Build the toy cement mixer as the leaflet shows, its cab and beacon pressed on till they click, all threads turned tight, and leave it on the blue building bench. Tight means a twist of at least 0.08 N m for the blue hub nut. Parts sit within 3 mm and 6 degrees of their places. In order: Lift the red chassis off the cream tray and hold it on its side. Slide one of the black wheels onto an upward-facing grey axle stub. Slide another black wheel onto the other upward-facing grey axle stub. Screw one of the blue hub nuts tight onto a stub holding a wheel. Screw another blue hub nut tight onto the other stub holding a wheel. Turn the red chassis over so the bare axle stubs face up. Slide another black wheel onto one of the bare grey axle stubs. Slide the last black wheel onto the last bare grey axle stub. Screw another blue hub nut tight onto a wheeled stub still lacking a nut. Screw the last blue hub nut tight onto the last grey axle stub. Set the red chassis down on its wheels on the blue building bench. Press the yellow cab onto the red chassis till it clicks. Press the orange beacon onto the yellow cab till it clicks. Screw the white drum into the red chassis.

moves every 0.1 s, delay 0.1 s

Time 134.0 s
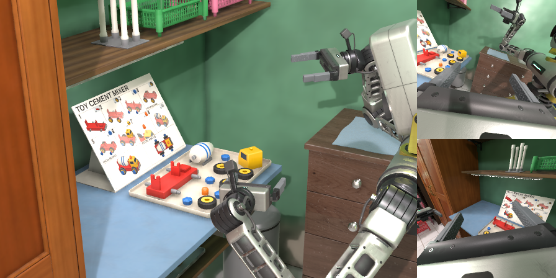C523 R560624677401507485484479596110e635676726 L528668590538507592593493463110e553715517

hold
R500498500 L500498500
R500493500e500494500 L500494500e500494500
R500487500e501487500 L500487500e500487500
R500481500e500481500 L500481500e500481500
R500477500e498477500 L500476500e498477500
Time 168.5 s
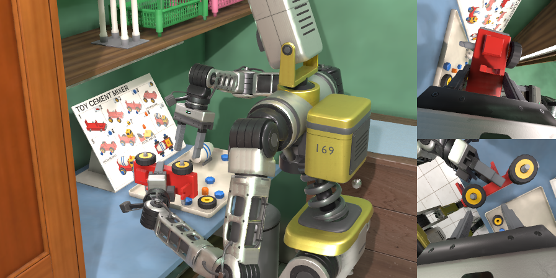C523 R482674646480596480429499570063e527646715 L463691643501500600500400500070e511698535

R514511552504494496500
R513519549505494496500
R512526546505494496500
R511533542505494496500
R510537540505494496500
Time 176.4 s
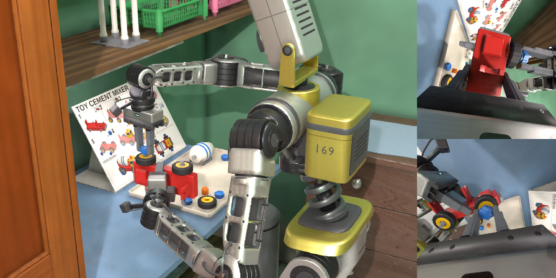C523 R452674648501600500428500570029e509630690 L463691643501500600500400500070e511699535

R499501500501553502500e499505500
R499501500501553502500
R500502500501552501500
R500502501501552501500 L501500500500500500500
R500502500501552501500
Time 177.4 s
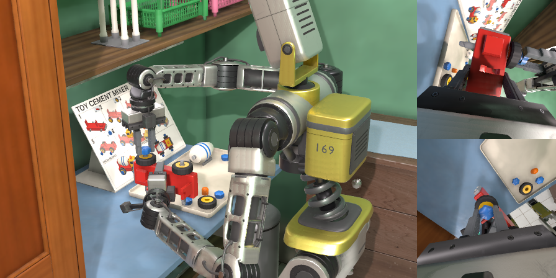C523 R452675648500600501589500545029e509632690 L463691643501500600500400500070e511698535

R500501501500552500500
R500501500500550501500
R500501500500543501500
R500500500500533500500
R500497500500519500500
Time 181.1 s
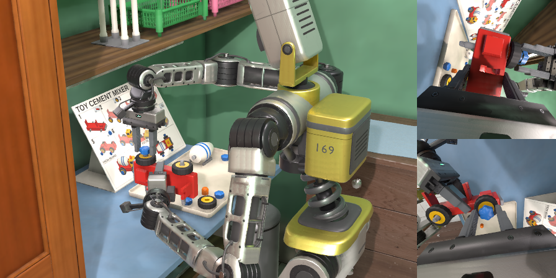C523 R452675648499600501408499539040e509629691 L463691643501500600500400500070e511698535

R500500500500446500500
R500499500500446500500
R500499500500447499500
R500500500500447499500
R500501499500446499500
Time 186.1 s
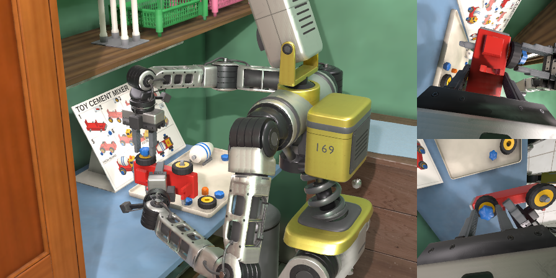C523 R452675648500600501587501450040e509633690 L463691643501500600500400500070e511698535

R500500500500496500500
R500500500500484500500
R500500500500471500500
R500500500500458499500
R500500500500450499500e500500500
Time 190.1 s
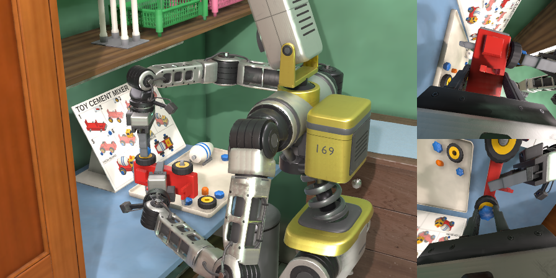C523 R452676648500600501485501401029e509628691 L463691643501500600500400500070e511699535

R500500500500550501500e499504499
R500500500500553501500 Le501498501
R500500500499554501500
R500500500499554501500
R500501500500554501500
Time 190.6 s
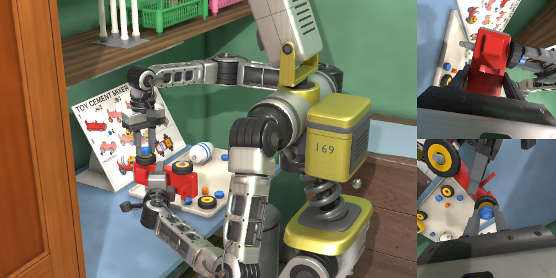C523 R452675648500600501412500453029e509629691 L463691643501500600501400500070e511698535

R499500500500554501500
R500500500500554501500e500503500
R500500500500554501500
R499500500500554502500
R499500500500554502500
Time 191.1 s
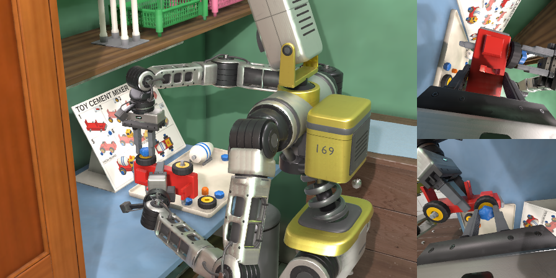C523 R452676648501600501412500548029e509630690 L463691643501500600501400500070e511699535

R500500500500554501500
R500500500501554501500
R500500500501554501500e499505500
R500500500501554501500
R500501501501554501500
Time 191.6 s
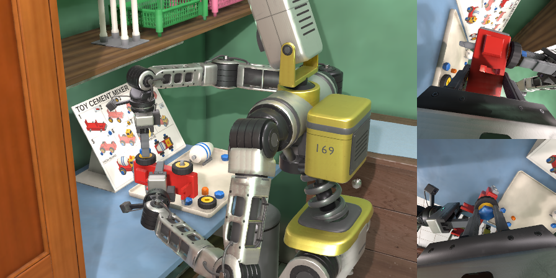C523 R452676648500600500502500600029e509632690 L463691643501499600500400499070e511698535

R500501500501553501500
R500500500500554500500
R501500500500554500500
R501500500500554500500
R500500500500554500500
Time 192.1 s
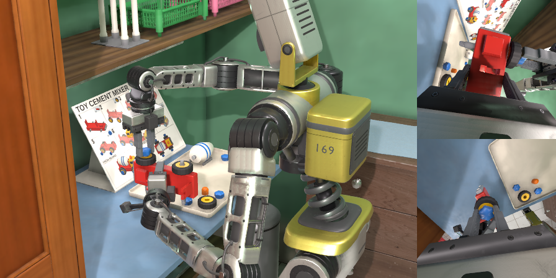C523 R452676648499600501579500561029e509632691 L463691643501500600500400500070e511698535

R500500500500554500500
R500500500500554500500
R500500500500551500500
R500500500500543500500
R500500500500532501500
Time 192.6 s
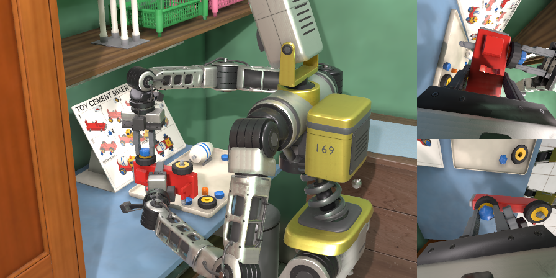C523 R452676648500600501596500471029e509633690 L463691643501500600500400500070e511698535

R500500500500517501500
R500500500500506500500
hold
hold
R500500500500500500511
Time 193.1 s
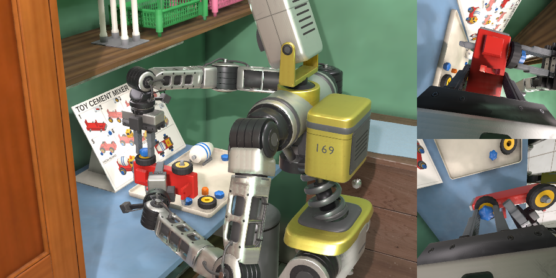C523 R452676648500600501587501450029e509633690 L463691643501500600500400500070e511698535

hold
hold
hold
R501500500500496500500
R501500500500484500500
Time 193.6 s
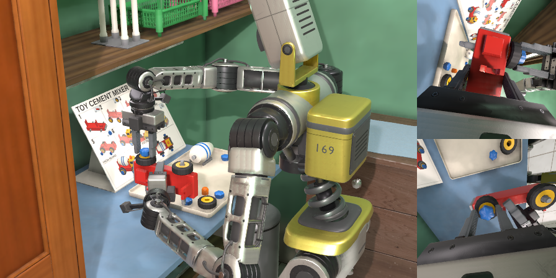C523 R452676648500600501587501450040e509633690 L463691643501500600500400500070e511698535

R500500500500470500500
R500499500500458500500
R500499500500450500500
R500500500500447499500
R500500500500446499500
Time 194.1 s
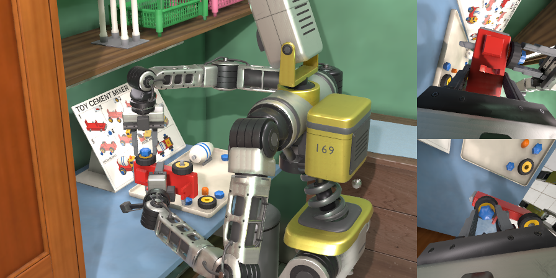C523 R452676648499600501599500517040e509632691 L463691643501500600500400500070e511698535

R500500500500446500500
R500500500500446500500
R500500500501446500500
R500500500501446500500
R500500500500446499500
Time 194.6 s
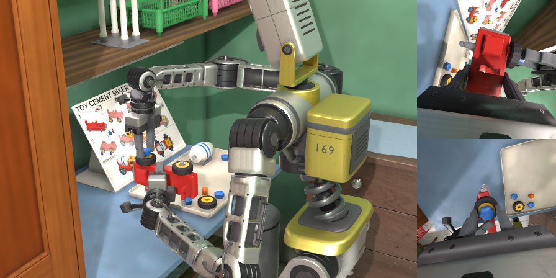C523 R452676648499600501540499592040e509631691 L463691643501500600500400500070e511698535

R500500500500446499500
R500500499500446499500
R500500500500446500500
R500500500500446500500e499503500
R500500500500446499500
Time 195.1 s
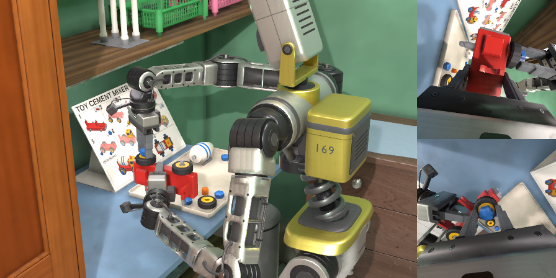C523 R452676648499600501445499584040e509630691 L463691643501500600500400500070e511698535

R500500499500446499500
R500500500500446500500
R501500501500446500500
R500500500500446499500
R500499500500446499500
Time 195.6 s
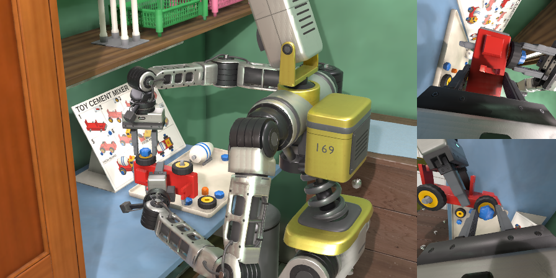C523 R452676648499600501400499499040e509630691 L463691643501500600500400500070e511698535

R500499499500446500500
R500500500500447500500
R500500500501446499500
R500500500501446499500
R500500500500449500500
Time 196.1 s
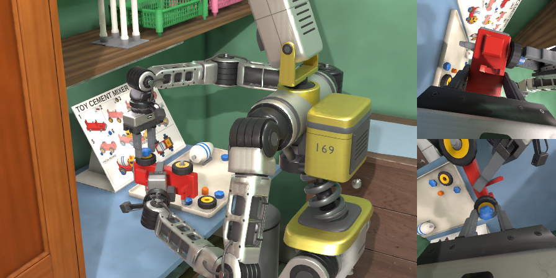C523 R452676648500600501446501416040e509629691 L463691643501500600500400500070e511698535

R500500501500457500500
R500500500500468500500
R500500499500483499500
hold
hold
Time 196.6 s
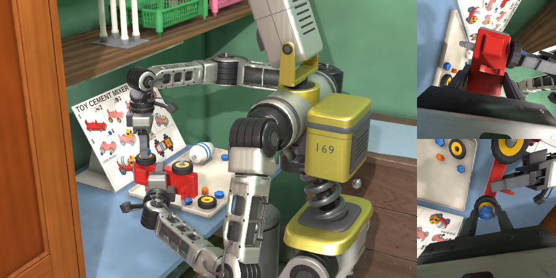C523 R452676648500600501501501400040e509629691 L463691643501500600500400500070e511698535

R501500501500500501487
hold
R500500500500500500496
hold
R500500500500504500500
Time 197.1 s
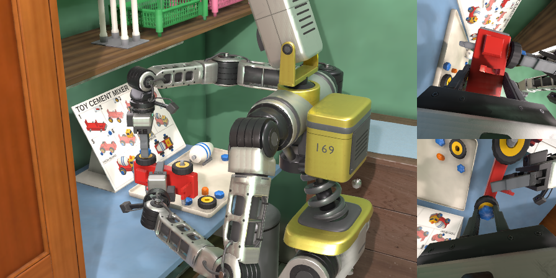C523 R452676648500600501501501400030e509629691 L463691643501500600500400500070e511698535

R500500500500516500500
R500500500500530500500
R500500500500543500500
R500500500500551501500
R500500500500554501500
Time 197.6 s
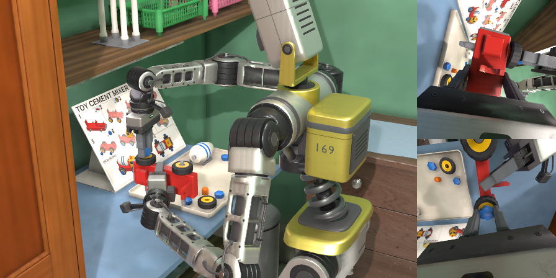C523 R452676648500600501453501412030e509629691 L463691643501500600500400500070e511698535

R500500500500555501500e500504500
R500500500500555501500
R500500500500555501500
R500500500500555501500
R500500500500555501500
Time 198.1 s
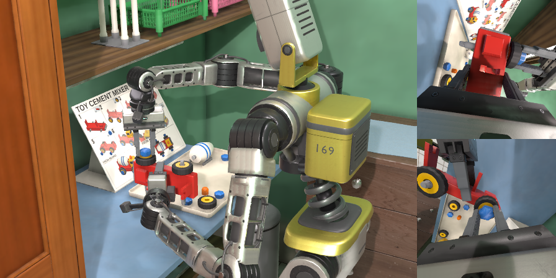C523 R452676648500600501400500493030e509630691 L463691643501500600500400500070e511698535

R500500500500555501500
R500500500500555501500
R500500500500555501500
R500500500500555501500
R500501500500555502500
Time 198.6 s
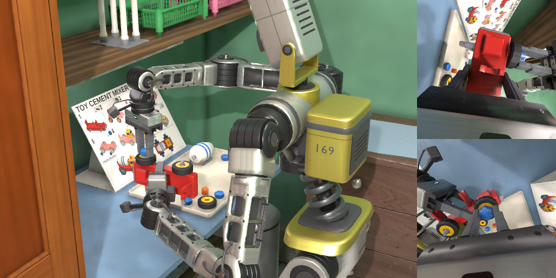C523 R452676648501600501441500581030e509630690 L463691643501500600500400500070e511698535

R500501500500555501500e500504501
R500500500500555501500
R500500500501555500500
R500500500501555500500
R500500500500555501500
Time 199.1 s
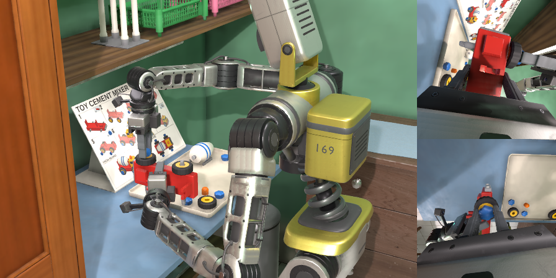C523 R452676648500600501537499593030e509631691 L463691643501500600500400500070e511698535

R500500500500555501500
R500500500500555500500e499506497
R500500500500555500500
R500501500500553501500
R500501500500545501500
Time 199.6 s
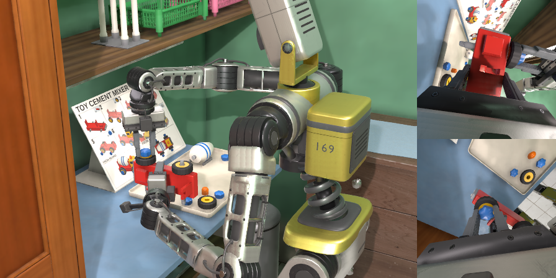C523 R452677648500600501598500519030e509633690 L463691643501500600500400500070e511697535

R500500500500534500505
R500500500500519500500
hold
hold
hold
